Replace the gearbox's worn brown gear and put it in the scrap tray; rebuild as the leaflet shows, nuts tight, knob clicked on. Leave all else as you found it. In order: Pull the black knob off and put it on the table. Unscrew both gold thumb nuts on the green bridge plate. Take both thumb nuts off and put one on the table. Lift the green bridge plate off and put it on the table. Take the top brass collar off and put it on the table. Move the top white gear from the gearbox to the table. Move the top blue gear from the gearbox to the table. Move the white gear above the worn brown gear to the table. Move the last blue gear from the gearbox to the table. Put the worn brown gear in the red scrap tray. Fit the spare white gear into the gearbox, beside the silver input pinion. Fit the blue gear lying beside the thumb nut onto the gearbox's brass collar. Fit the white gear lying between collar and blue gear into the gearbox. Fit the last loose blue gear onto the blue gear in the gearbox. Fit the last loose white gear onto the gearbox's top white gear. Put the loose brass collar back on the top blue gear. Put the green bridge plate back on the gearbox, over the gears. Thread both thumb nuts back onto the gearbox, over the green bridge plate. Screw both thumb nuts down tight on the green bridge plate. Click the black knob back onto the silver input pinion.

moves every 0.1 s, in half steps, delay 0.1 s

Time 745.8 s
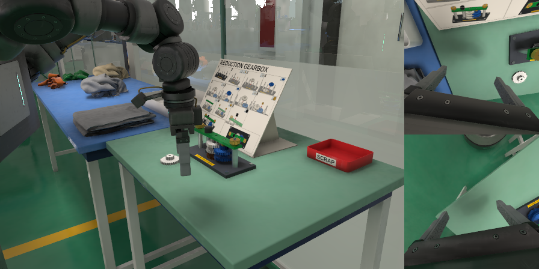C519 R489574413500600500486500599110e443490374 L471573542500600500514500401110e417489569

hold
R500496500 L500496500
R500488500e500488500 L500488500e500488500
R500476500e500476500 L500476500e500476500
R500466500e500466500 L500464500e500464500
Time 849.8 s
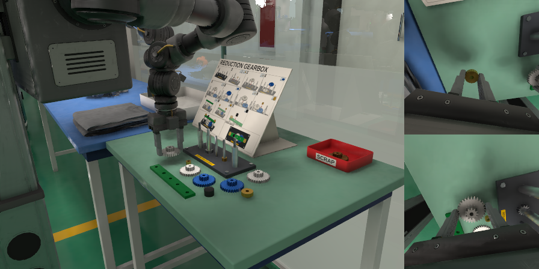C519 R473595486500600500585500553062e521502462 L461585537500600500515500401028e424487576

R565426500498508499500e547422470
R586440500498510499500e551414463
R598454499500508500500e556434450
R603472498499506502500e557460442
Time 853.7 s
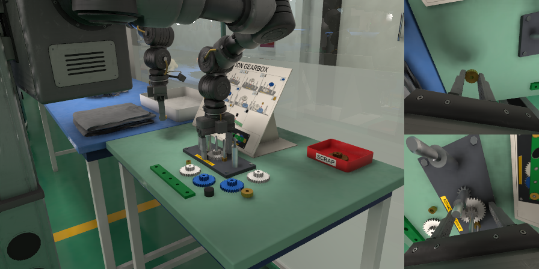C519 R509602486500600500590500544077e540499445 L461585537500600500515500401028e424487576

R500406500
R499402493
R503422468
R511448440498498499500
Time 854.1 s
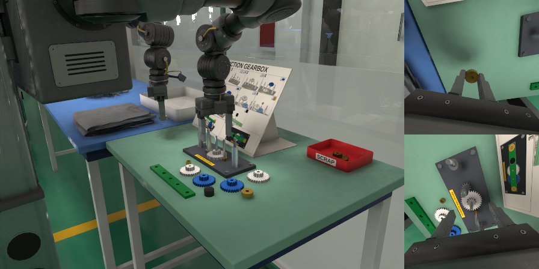C519 R509585485500600501590500544077e543487443 L461585537500600500515500401028e424487576

R517474416499496502500
R520490406499494502500e540484433
R520500402500494500500
R516506405498494499500
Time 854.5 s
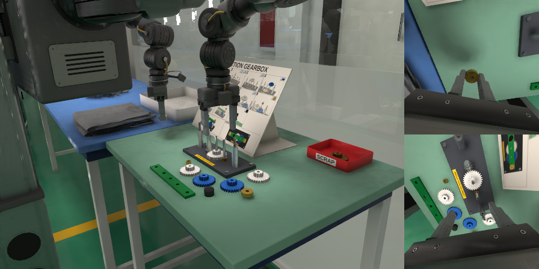C519 R512577469500600500589500546077e550481431 L461585537500600500515500401028e424487576

R516518405497494501500
R516532409499492502500
R516554422500494500500
R511570440500494500500
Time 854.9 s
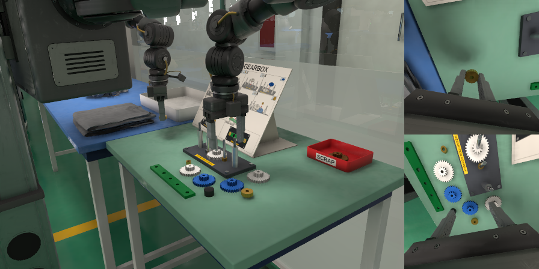C519 R515581449500600500586500551077e557484415 L461585537500600500515500401028e424487576

R506572463
R502560483498498499500e498548490
R501534494e501522498
R500512500e500508500
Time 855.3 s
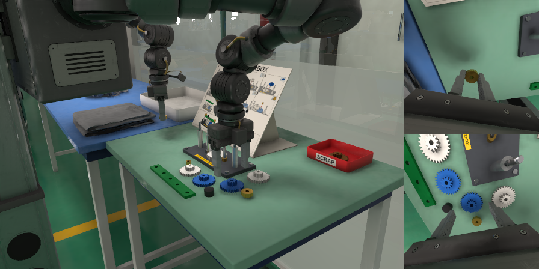C519 R517595440500600500585500553077e559496408 L461585537500600500515500401028e424487576

Re500502500
hold
R500504500
R500526500
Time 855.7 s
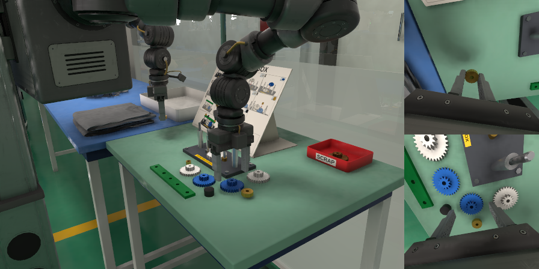C519 R517597440500600500585500553077e559497408 L461585537500600500515500401028e424487576

R500548500
R501540498
R498522499502500501500
hold
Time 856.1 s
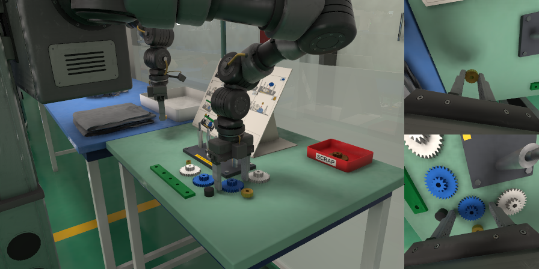C519 R517604440500600499585500553077e558503408 L461585537500600500515500401028e424487576

hold
hold
R502500501500500500460
R502500501500500500460
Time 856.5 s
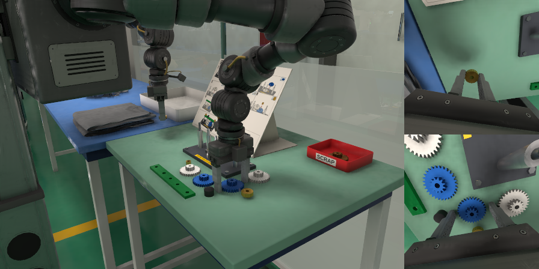C519 R517605440500600500584500553077e558504407 L461585537500600500515500401028e424487576

R500500500500500500460
hold
hold
hold
R500500500500500500460
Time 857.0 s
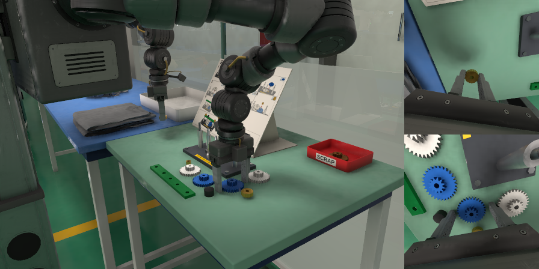C519 R517605440500600500584500553073e558504407 L461585537500600500515500401028e424487576

R501500498500500500490
R501500498500500500490
R500500500500500500490
hold
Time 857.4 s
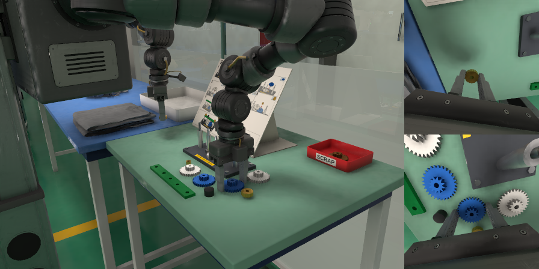C519 R517605440500600500584500553062e558504407 L461585537500600500515500401028e424487576

hold
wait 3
R498484499
R500464500
R501432503e508440506
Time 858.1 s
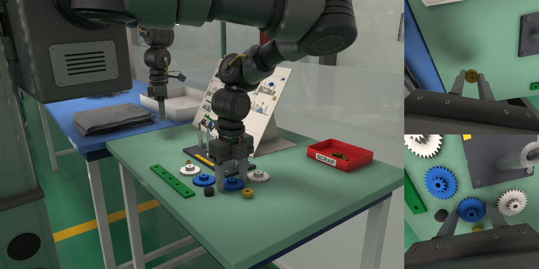C519 R517603440500600500584500554062e558503407 L461585537500600500515500401028e424487576

R498408508500502500500e503420515
R497398528500506500500e497410528
R495406549498508499500
R493430578497508501500
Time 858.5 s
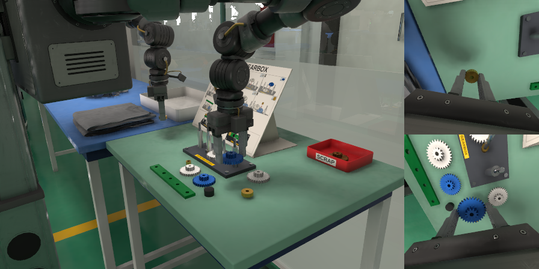C519 R517584444500600501586500551062e559488410 L461585537500600500515500401028e424487576

R490458601499508502500
R491484613500506500500
R492502611
R492528588
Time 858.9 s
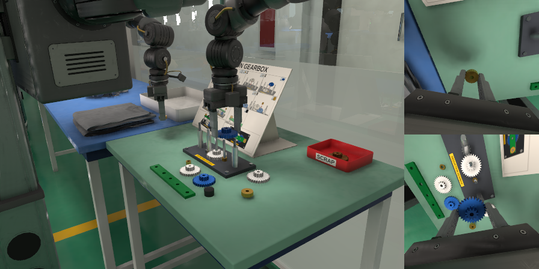C519 R515576466500600499588500547062e554479425 L461585537500600500515500401028e424487576

R493546560
R499536529
hold
hold
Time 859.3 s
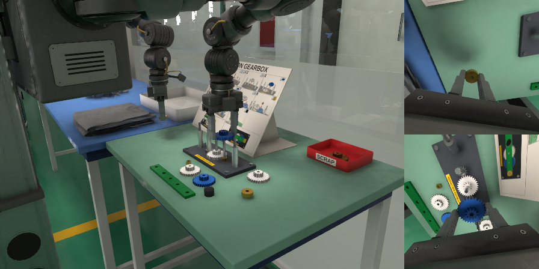C519 R514583477500600500588500547062e548485435 L461585537500600500515500401028e424487576

R499500497500502500500
hold
R499500502
hold
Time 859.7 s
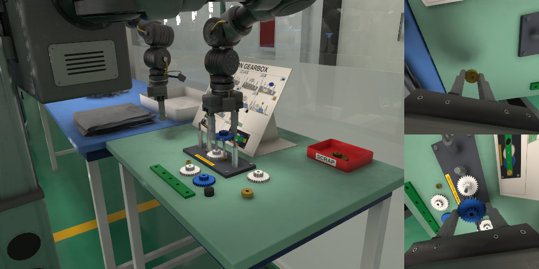C519 R514583477500600500589500546062e548485435 L461585537500600500515500401028e424487576

R500504500
R501510498
R500514500
R500514500
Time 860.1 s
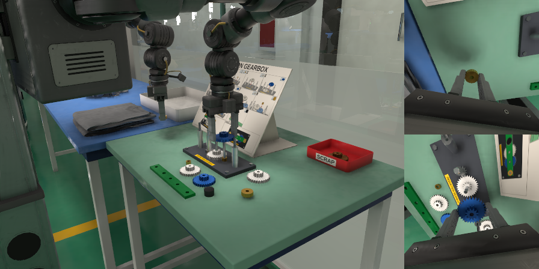C519 R514584477500600500589500546062e548486435 L461585537500600500515500401028e424487576

R500508500
hold
hold
R500520500
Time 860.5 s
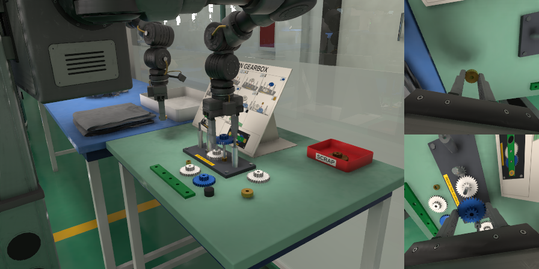C519 R514586477500600500589500546062e548488436 L461585537500600500515500401028e424487576

R500540500
R500548500
R500542500
R498534499e495518504
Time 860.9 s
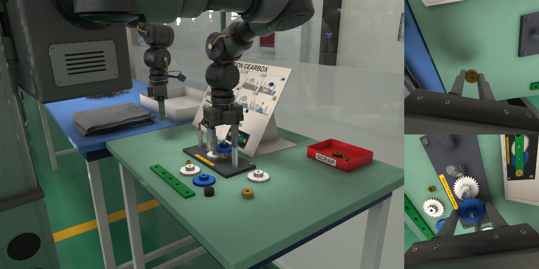C519 R514594477500600499589501546062e547493436 L461585537500600500515500401028e424487576

R498524499
R500516500
R500512500
R500508500
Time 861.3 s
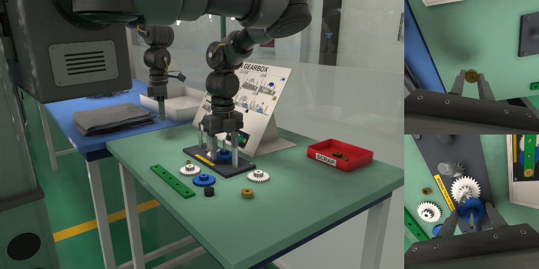C519 R514599477500600500589500546062e546496437 L461585537500600500515500401028e424487576

hold
hold
R500500500
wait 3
R500500500500500500515
hold
hold
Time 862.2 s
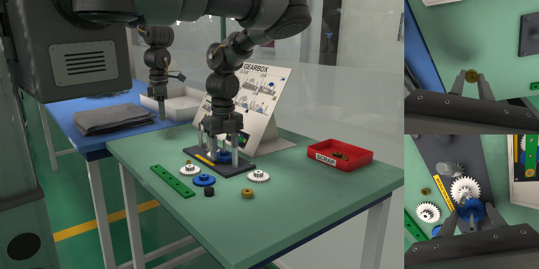C519 R514599477500600500589500546062e546497437 L461585537500600500515500401028e424487576

hold
hold
hold
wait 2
R500472500
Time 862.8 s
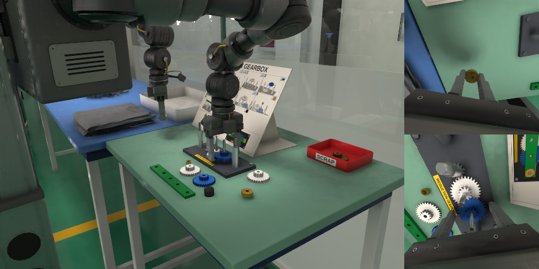C519 R514599477500600500589500546077e546497437 L461585537500600500515500401028e424487576

R501440498
R500418500
R495416497
R471428487500498500500
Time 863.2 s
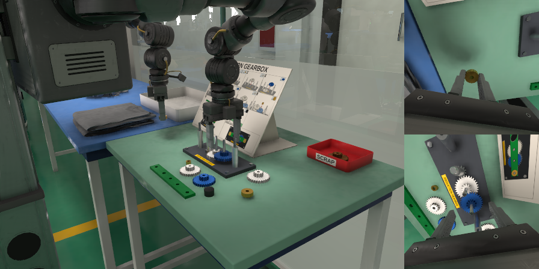C519 R514587477500600500589500546077e548489436 L461585537500600500515500401028e424487576

R444452473500496500500
R424488465500494500500
R414524462500494500500
R418552462497492501500e467546546
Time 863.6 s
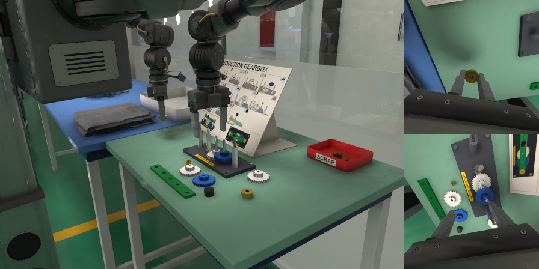C519 R502579471500600501587499549077e546483438 L461585537500600500515500401028e424487576

R431566468497492501500
R453572478500494500500
R473566486502496501500
R489538494
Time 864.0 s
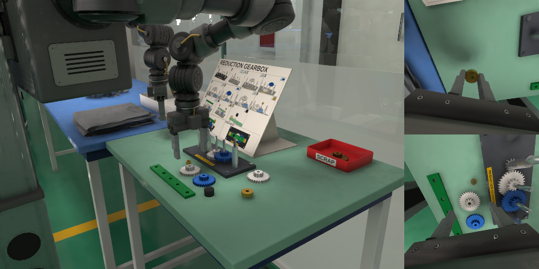C519 R489593465500600500585500553077e540495446 L461585537500600500515500401028e424487576

R498514499
hold
hold
R500526500
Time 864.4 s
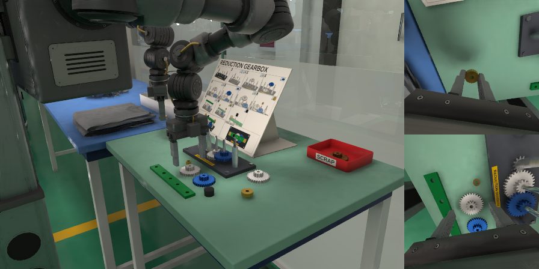C519 R489597465500600500584500554077e539500446 L461585537500600500515500401028e424487576

R500550500
R501542498
R500520500
R500506500
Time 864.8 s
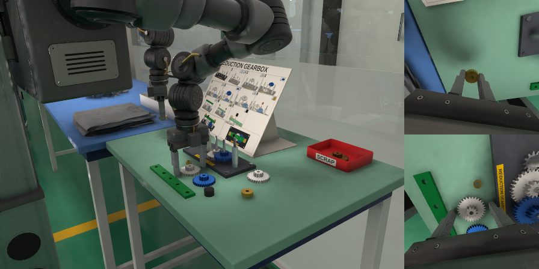C519 R489604465500600500584500554077e539506445 L461585537500600500515500401028e424487576

hold
R500500500
R500500500500500500460
R500500500500500500460
R500500500500500500460
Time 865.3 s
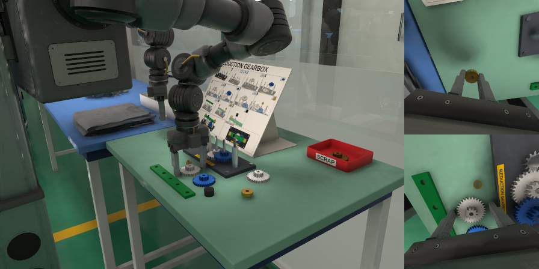C519 R489605465500600500584500554077e538506445 L461585537500600500515500401028e424487576

hold
R500500500500500500460
R501500498500500500490
R501500498500500500490
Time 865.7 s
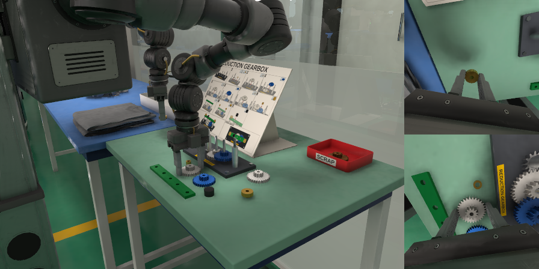C519 R489605465500600500584500554062e538506445 L461585537500600500515500401028e424487576

R500500500500500500490
hold
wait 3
R498484499
R500466500
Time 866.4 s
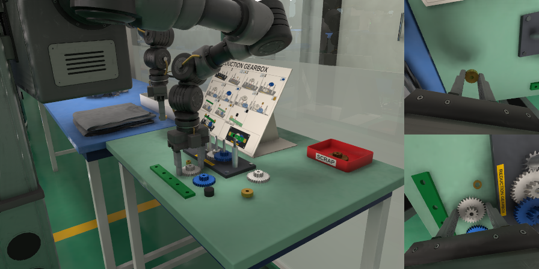C519 R489604465500600500584500553062e539506445 L461585537500600500515500401028e424487576

R504442502
R506426505
R518418518498498499500
R529422531498496499500
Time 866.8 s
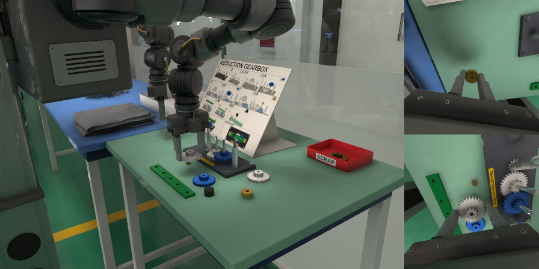C519 R490591466500600500584500554062e540497445 L461585537500600500515500401028e424487576

R545436544e513432489
R555450554500498500500e512442486
R561470561
R560488563500498500500
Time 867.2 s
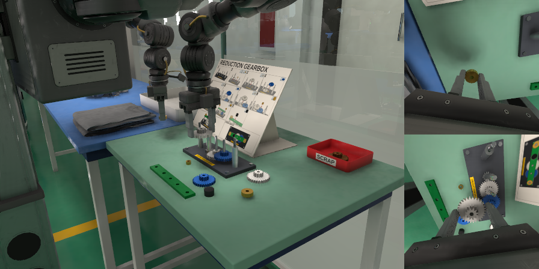C519 R500579476500600500583500556062e542483444 L461585537500600500515500401028e424487576

R548514550
R532534533
R515530515
hold
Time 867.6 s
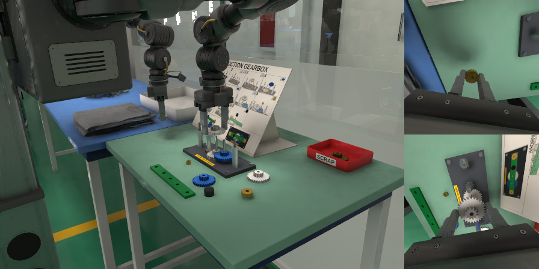C519 R509582485500600499583501556062e542484444 L461585537500600500515500401028e424487576

hold
hold
R500504500
R500510500
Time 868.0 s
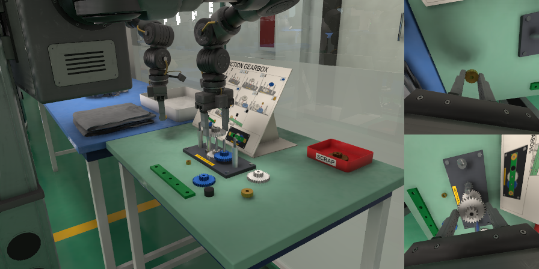C519 R509583486500600500583500556062e542485444 L461585537500600500515500401028e424487576

R500514500
R499514497
R499508497
hold
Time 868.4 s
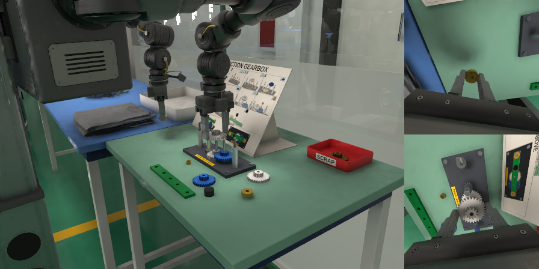C519 R509586485500600500583500556062e542487444 L461585537500600500515500401028e424487576

hold
R500528500
R500554500
R500550500
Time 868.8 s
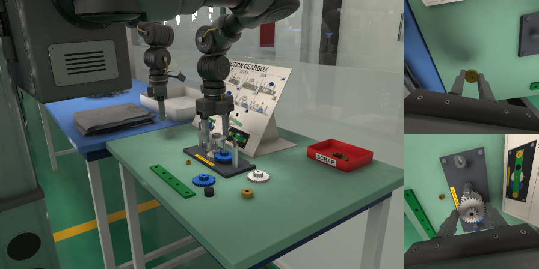C519 R509590485500600499583500556062e542489444 L461585537500600500515500401028e424487576

R500530500
R500518500
R498514499
hold
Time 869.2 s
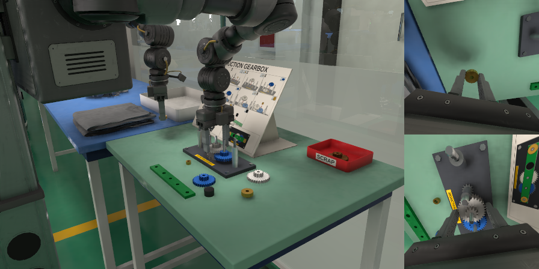C519 R509596485500600500583500556062e541495445 L461585537500600500515500401028e424487576

R500502500
hold
hold
R500502500500500500515
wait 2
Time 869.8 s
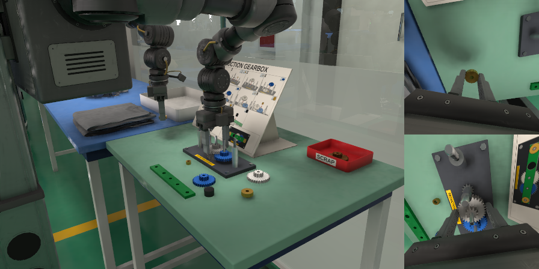C519 R509597485500600500583500556063e541495445 L461585537500600500515500401028e424487576

hold
hold
hold
R500474500
R500450500
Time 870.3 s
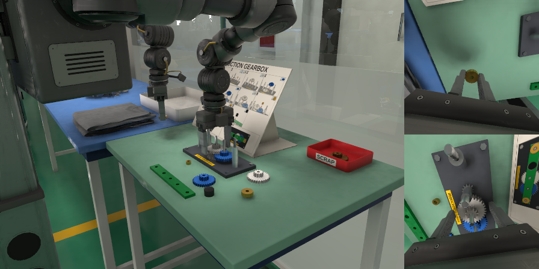C519 R509597485500600500583500556077e541496445 L461585537500600500515500401028e424487576

R501432498
R498426495
R493432471
R485452442
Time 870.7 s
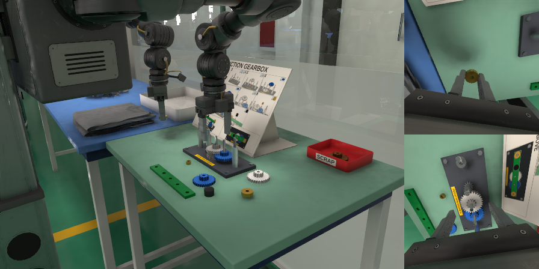C519 R509584485500600500583500556077e542486444 L461585537500600500515500401028e424487576

R479478419500502500500e526480464
R476504408e521498468
R475524406499502502500
R474536412499502502500
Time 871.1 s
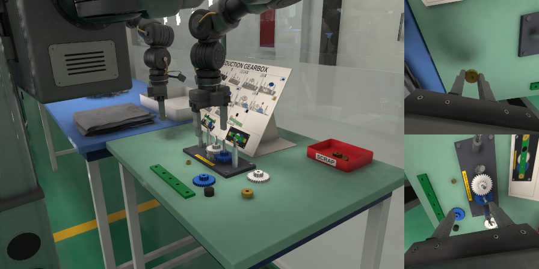C519 R505578470501600500583499555077e547482437 L461585537500600500515500401028e424487576

R477552418
R481560429500502500500
R486562450
R492558473
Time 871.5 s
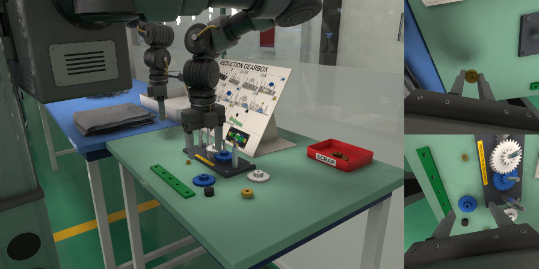C519 R500589452500600500584500554077e550492431 L461585537500600500515500401028e424487576

R497536489
R499512497
hold
hold
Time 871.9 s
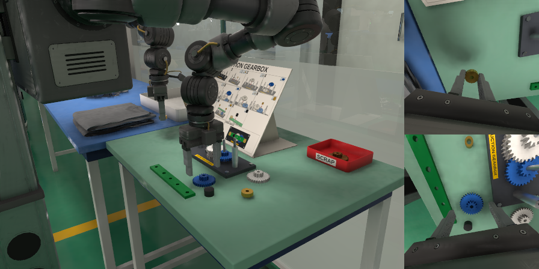C519 R499596449500600500584500554077e550500430 L461585537500600500515500401028e424487576

R501526498
R503550499
R501546498
R500522500500502500500
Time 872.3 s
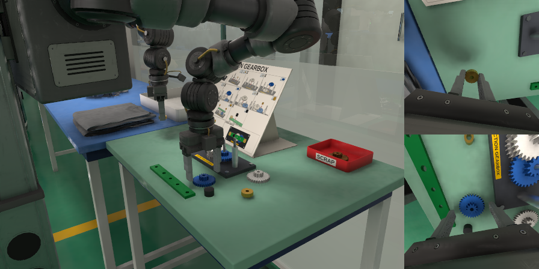C519 R499602449500600500584500554077e550505429 L461585537500600500515500401028e424487576

hold
hold
R499500502500500500460
R500500500500500500460
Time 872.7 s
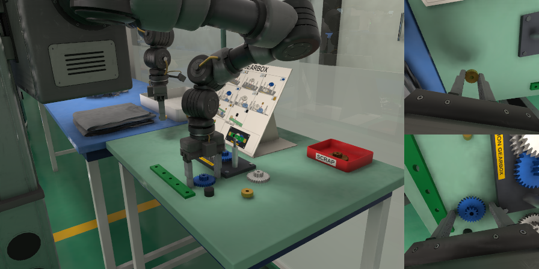C519 R499605449500600500585500553077e549508428 L461585537500600500515500401028e424487576

R500500500500500500460
hold
R500500500500500500460
R500500500500500500490
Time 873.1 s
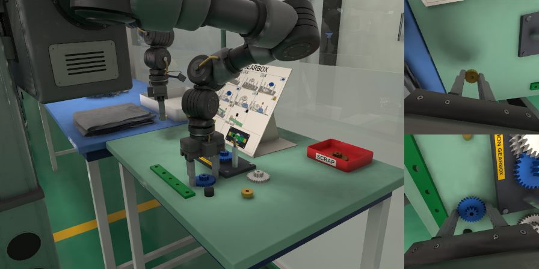C519 R499605449500600500585500553062e549508428 L461585537500600500515500401028e424487576

R500500500500500500490
R500500500500500500490
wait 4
R498484499
R500466500
R503440504e504442513
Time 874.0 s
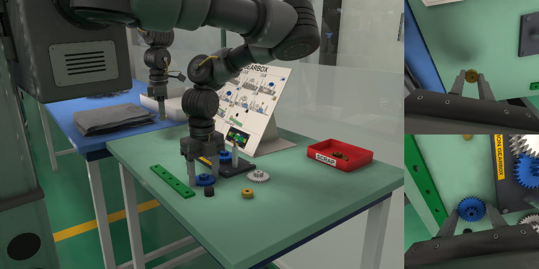C519 R499604449500600500585500553062e549507428 L461585537500600500515500401028e424487576

R506422510
R514418525
R524422544
R535436562500502500500
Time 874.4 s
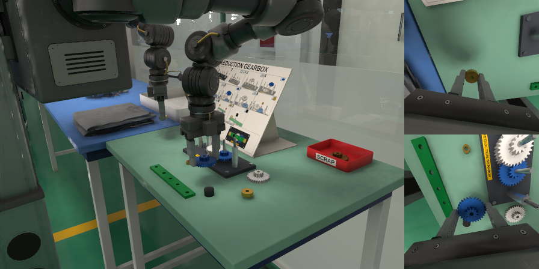C519 R500589452500600500585500553062e551493431 L461585537500600500515500401028e424487576

R541454573
R546470581500502500500
R546488581
R536516564e490502519
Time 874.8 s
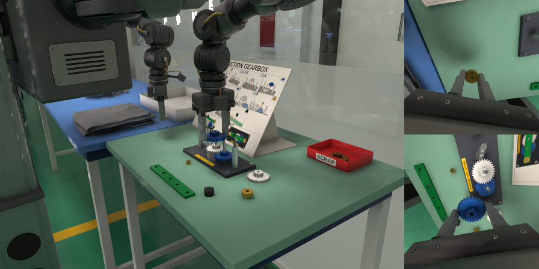C519 R509578466500600500585500552062e550482432 L461585537500600500515500401028e424487576

R524534544e490518519
R512528520
R503512506
hold
